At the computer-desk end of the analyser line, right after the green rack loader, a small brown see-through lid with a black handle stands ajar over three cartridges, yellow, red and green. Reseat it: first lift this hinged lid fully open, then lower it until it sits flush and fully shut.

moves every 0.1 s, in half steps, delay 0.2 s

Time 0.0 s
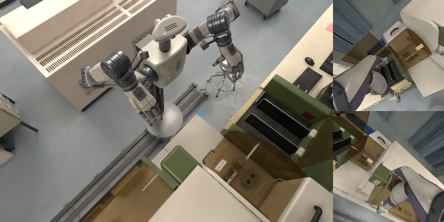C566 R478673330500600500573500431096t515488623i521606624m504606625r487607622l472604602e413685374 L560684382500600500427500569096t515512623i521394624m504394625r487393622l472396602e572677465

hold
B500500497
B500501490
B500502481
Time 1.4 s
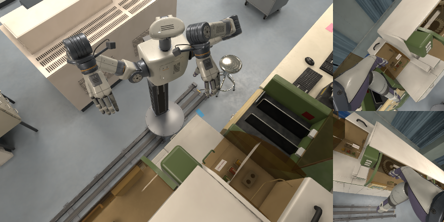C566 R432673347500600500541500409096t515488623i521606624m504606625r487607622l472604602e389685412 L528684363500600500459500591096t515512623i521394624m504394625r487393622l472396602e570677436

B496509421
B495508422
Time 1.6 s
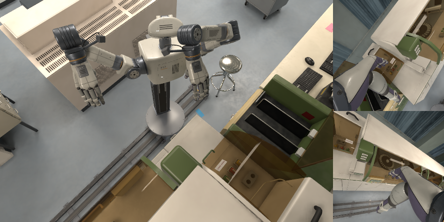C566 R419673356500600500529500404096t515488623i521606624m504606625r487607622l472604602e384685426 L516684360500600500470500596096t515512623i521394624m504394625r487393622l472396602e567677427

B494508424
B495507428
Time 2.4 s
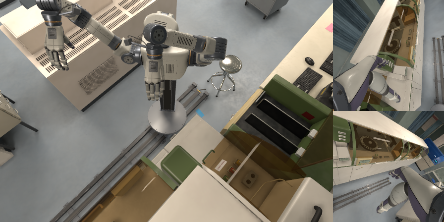C566 R386673396500600500491500400096t515488623i521606624m504606625r487607622l472604602e380685472 L478683363500600500508500600096t515512623i521394624m504394625r487393622l472396602e551677407

B499501481
B499500491
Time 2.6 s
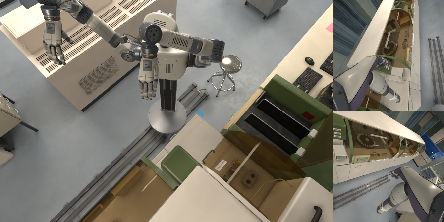C566 R382673404500600500485500401096t515488623i521606624m504606625r487607622l472604602e381685482 L471683365500600500515500599096t515512623i521394624m504394625r487393622l472396602e546677403

hold
hold
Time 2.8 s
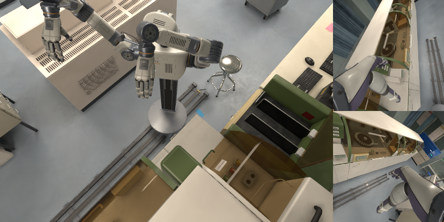C566 R381673406500600500483500401096t515488623i521606624m504606625r487607622l472604602e381685484 L469683366500600500516500599096t515512623i521394624m504394625r487393622l472396602e545677403

hold
hold
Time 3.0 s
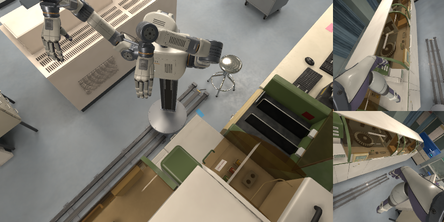C566 R381673405500600500483500401096t515488623i521606624m504606625r487607622l472604602e381685484 L470684366500600500516500599096t515512623i521394624m504394625r487393622l472396602e545677403

hold
hold
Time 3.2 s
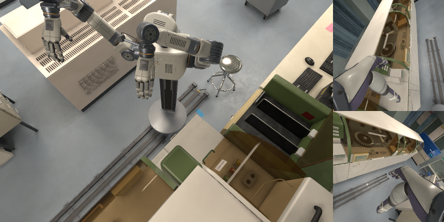C566 R381673405500600500484500401096t515488623i521606624m504606625r487607622l472604602e381685484 L470684365500600500516500599096t515512623i521394624m504394625r487393622l472396602e545677403

hold
hold
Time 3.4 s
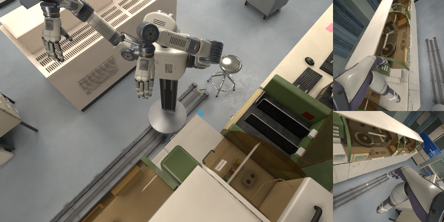C566 R381673406500600500483500401096t515488623i521606624m504606625r487607622l472604602e381685484 L470684366500600500516500599096t515512623i521394624m504394625r487393622l472396602e545677403

hold
R500492500e500494500 L500494500e500494500
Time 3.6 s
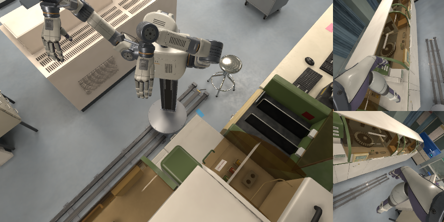C566 R381673405500600500483500401096t515488623i521606624m504606625r487607622l472604602e381685484 L470684366500600500516500599096t515512623i521394624m504394625r487393622l472396602e545677403

R500478500e500478500 L500478500e500478500
R500464500e500462500 L500462502e500462500
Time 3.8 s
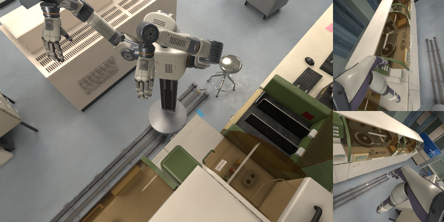C566 R381672405500600500483500401096t515488623i521606624m504606625r487607622l472604602e381685484 L470683365500600500516500599096t515512623i521394624m504394625r487393622l472396602e545676403

R500456502e500456500 L500454502e500456500
R500460502e498458502 L500460500e502458500
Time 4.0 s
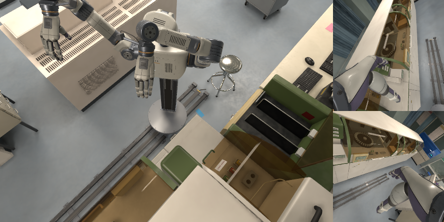C566 R381669405500600500483500401096t515488623i521606624m504606625r487607622l472604602e381681484 L470679366500600500516500599096t515512623i521394624m504394625r487393622l472396602e545673403

R500472500e498470502 L500472500e502470498
Le502488498
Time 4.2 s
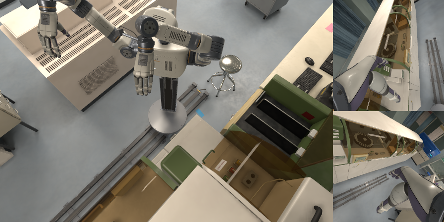C566 R381664406500600500483500401096t515488623i521606624m504606625r487607622l472604602e381676484 L470675366500600500516500599096t515512623i521394624m504394625r487393622l472396602e545668403

hold
hold
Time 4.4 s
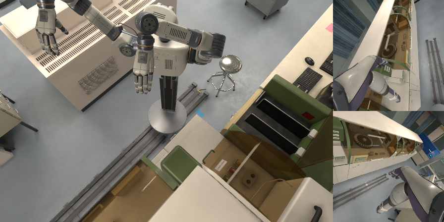C566 R381663405500600500484500401096t515488623i521606624m504606625r487607622l472604602e381675484 L470673366500600500516500599096t515512623i521394624m504394625r487393622l472396602e545666403

hold
L500500500
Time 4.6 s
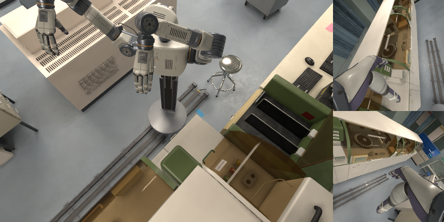C566 R381663405500600500483500401096t515488623i521606624m504606625r487607622l472604602e381675484 L470673366500600500516500599096t515512623i521394624m504394625r487393622l472396602e545666403

L502500500t500497501i500503501m500504500r500504500l500502501
L510508500498498500500t500489501i500512501m500512500r500512500l500509505
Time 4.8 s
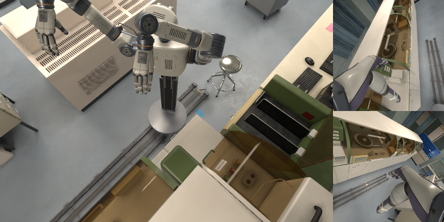C566 R381663405500600500483500401096t515488623i521606624m504606625r487607622l472604602e381675484 L470673366500600500516500599096t515512623i521394624m504394625r487393622l472396602e545666403

L520518498496496500500t500488501m500512500r500512500l500508504
L536536495492492500500t500487500i500512500m500512500r500512500l501507503
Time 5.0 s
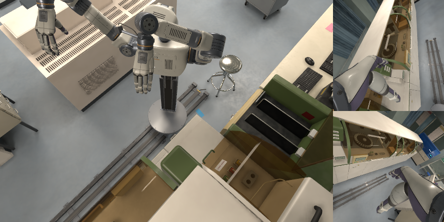C566 R381663405500600500483500401096t515488623i521606624m504606625r487607622l472604602e381675484 L470674366500600499516501599095t515508624i521399626m504398625r488398622l472398604e546667402

L552550493488488498500t500489500i500510500m500512500r500512500l501511503
L566566489486486498500t500488500i500512500m500512500r500512500l500513502
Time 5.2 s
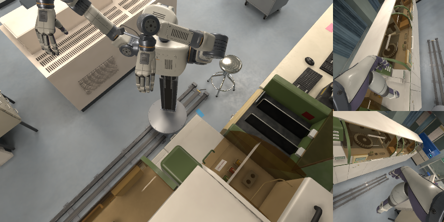C566 R381663405500600500483500401096t515488623i521606624m504606625r487607622l472604602e381675484 L473677365500600497513503599078t515499624i521407625m504406625r488406622l472406607e551667402

L574574485484484498500t500486500i500511500m500512500r500512500l499512501
L576582481484484498500t500488500i500511500m500512500r500512500e580522499
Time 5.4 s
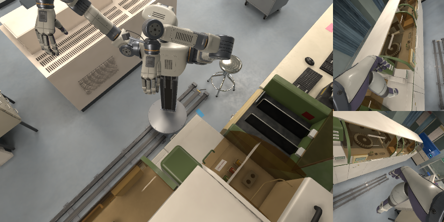C566 R381663405500600500483500401096t515488623i521606624m504606625r487607622l472604602e381675484 L480684364501600491508509599063t515493625i521415626m504414625r488414622l473414610e559669401

L574582477484484496500t500499500i500501500m500501500r500506500
R500500500 L570582473484484496500t500491499i500506499m500503499r500505500l500503499
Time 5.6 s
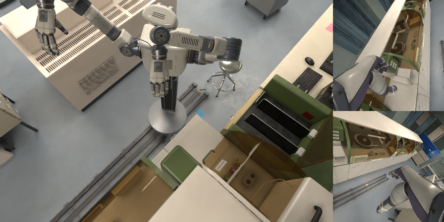C566 R381663405500600500483500401096t515488623i521606624m504606625r487607622l472604602e381675484 L488692362502599485502515599048t515484624i521421626m504422625r488421622l472421610e568671400

L570584471484482498500t500497500i500503500m500503500r500502500
L568586469484482498500i500504500
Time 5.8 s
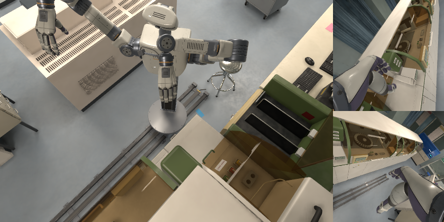C566 R381663405500600500483500401096t515488623i521606624m504606625r487607622l472604602e381675484 L496701359504598479497521598047t515484624i521422625m504422625r488424622l472422609e575674400

L567584467484484498500t500493499i500505500m500503500
L565584465484484496500t500501500i500501500m500501500e542532493
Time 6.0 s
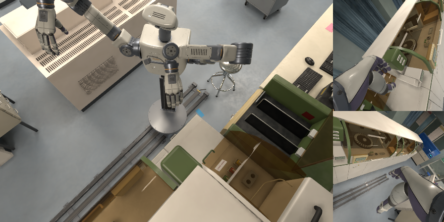C566 R381663405500600500483500401096t515488623i521606624m504606625r487607622l472604602e381675484 L503710355506596474490527596039t515480624i521426625m504426625r488426622l472424609e581678399

L563584463484484496500t500501500e536532493
L561584463484482496500e530534488
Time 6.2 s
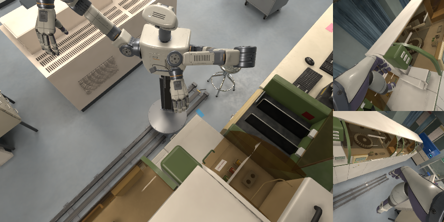C566 R381663405500600500483500401096t515488623i521606624m504606625r487607622l472604602e381675484 L510719351508595468485532593034t515476624i521428625m504426625r488426622l472424609e586682398

L561586461484482498500e526538482
L559586459482482498500
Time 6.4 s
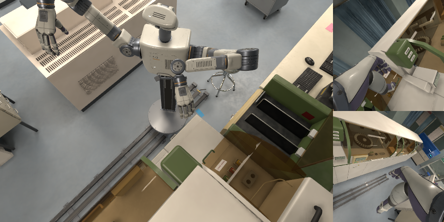C566 R381663405500600500483500401096t515488623i521606624m504606625r487607622l472604602e381675484 L517727347512592464480538590037t515479624i521427625m504426625r488426622l472424609e589685397

L559588457482482498500
L557588457482482496500
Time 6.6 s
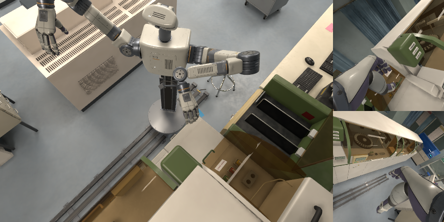C566 R381663405500600500483500401096t515488623i521606624m504606625r487607622l472604602e381675484 L522734344514591460476542587038t515479624i521427625m504427625r488426622l472424609e590687396

L555588455480480496500
L553590455480480496500
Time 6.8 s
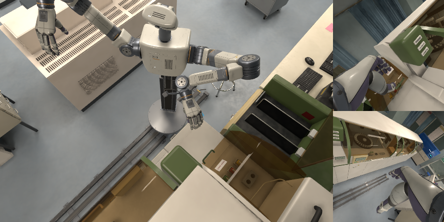C566 R381663405500600500483500401096t515488623i521606624m504606625r487607622l472604602e381675484 L530745338518587454469550581038t515479624i521427625m504427625r488426622l472424609e593694392

L551590455478480498500
L549592455478478498500
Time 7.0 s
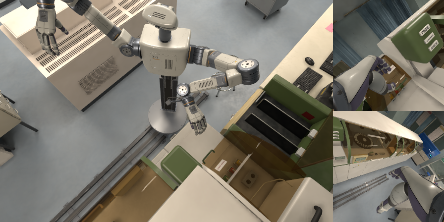C566 R381663405500600500483500401096t515488623i521606624m504606625r487607622l472604602e381675484 L535755333523583449464556575038t515479624i521427625m504427625r488426622l472424609e592699388

L547594453478478496500
L541590455478480496500
